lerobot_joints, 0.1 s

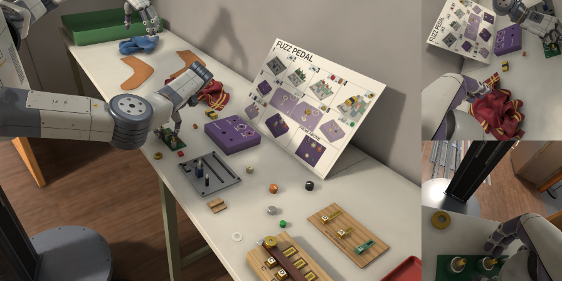R joints 73 1 -81 55 104 -103 -114, 500 35 27, 0 1 -100, -98 17 0, 32, tips 15 23 125, 24 70 125, 6 70 125, -10 41 66, -21 39 60. L joints 65 85 -43 108 108 -77 -21, 460 381 263, 0 0 -100, -71 71 0, 96, tips 15 12 123, 21 -106 124, 4 -106 125, -13 -107 122, -28 -104 102. Torso joints 642. Base. Camera 427 -817 627, 20 78 -60, 97 -24 1
{"right_j1.pos": 72.8, "right_j2.pos": 1.1, "right_j3.pos": -80.8, "right_j4.pos": 54.5, "right_j5.pos": 104.3, "right_j6.pos": -103.4, "right_j7.pos": -114.3, "right_grip.pos": 34, "right_thumb_x.pos": 14.9, "right_thumb_y.pos": 22.8, "right_thumb_z.pos": 124.5, "right_index_x.pos": 23.8, "right_index_y.pos": 70.3, "right_index_z.pos": 125.5, "right_middle_x.pos": 6.0, "right_middle_y.pos": 70.2, "right_middle_z.pos": 125.4, "right_ring_x.pos": -9.9, "right_ring_y.pos": 40.6, "right_ring_z.pos": 66.3, "right_little_x.pos": -21.0, "right_little_y.pos": 39.0, "right_little_z.pos": 59.7, "left_j1.pos": 65.0, "left_j2.pos": 85.0, "left_j3.pos": -42.8, "left_j4.pos": 107.8, "left_j5.pos": 108.3, "left_j6.pos": -77.0, "left_j7.pos": -20.9, "left_grip.pos": 100, "left_thumb_x.pos": 15.1, "left_thumb_y.pos": 12.0, "left_thumb_z.pos": 123.1, "left_index_x.pos": 21.1, "left_index_y.pos": -105.7, "left_index_z.pos": 124.2, "left_middle_x.pos": 4.0, "left_middle_y.pos": -106.2, "left_middle_z.pos": 125.3, "left_ring_x.pos": -12.5, "left_ring_y.pos": -106.9, "left_ring_z.pos": 121.6, "left_little_x.pos": -28.1, "left_little_y.pos": -104.4, "left_little_z.pos": 102.2, "t1.pos": 642.4, "forward.pos": 0.0, "left.pos": 0.0, "turn_left.pos": 0.0}

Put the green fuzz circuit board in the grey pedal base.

{"right_j1.pos": 72.7, "right_j2.pos": 1.3, "right_j3.pos": -80.8, "right_j4.pos": 54.8, "right_j5.pos": 104.3, "right_j6.pos": -103.3, "right_j7.pos": -114.3, "right_grip.pos": 23, "right_thumb_x.pos": 14.9, "right_thumb_y.pos": 28.8, "right_thumb_z.pos": 124.5, "right_index_x.pos": 23.8, "right_index_y.pos": 65.3, "right_index_z.pos": 125.5, "right_middle_x.pos": 6.0, "right_middle_y.pos": 65.2, "right_middle_z.pos": 125.4, "right_ring_x.pos": -9.9, "right_ring_y.pos": 40.8, "right_ring_z.pos": 66.2, "right_little_x.pos": -21.5, "right_little_y.pos": 39.0, "right_little_z.pos": 59.6, "left_j1.pos": 65.0, "left_j2.pos": 84.9, "left_j3.pos": -42.8, "left_j4.pos": 107.8, "left_j5.pos": 108.3, "left_j6.pos": -77.0, "left_j7.pos": -20.9, "left_grip.pos": 100, "left_thumb_x.pos": 15.1, "left_thumb_y.pos": 12.0, "left_thumb_z.pos": 123.1, "left_index_x.pos": 21.1, "left_index_y.pos": -105.7, "left_index_z.pos": 124.2, "left_middle_x.pos": 4.0, "left_middle_y.pos": -106.2, "left_middle_z.pos": 125.3, "left_ring_x.pos": -12.5, "left_ring_y.pos": -106.9, "left_ring_z.pos": 121.6, "left_little_x.pos": -28.1, "left_little_y.pos": -104.4, "left_little_z.pos": 102.2, "t1.pos": 642.4, "forward.pos": -0.1, "left.pos": -0.1, "turn_left.pos": 0.0}
